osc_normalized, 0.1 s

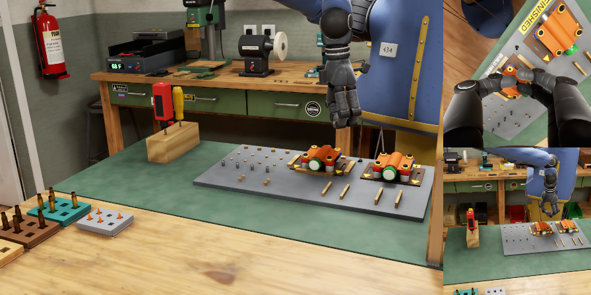R 517 50 122, -3 7 -100, 50 86 4, 0, tips 0 -13 159, 15 8 159, -15 10 160. Camera 1515 796 515, -59 -74 -34, -77 64 -6

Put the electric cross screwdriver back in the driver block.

[-0.003, -0.007, -0.006, 0.107, 0.047, -0.048, 1.00, 0.000, 0.000, 0.000, 0.000, 0.000, 0.000, 0.000, 0.000, 0.000]
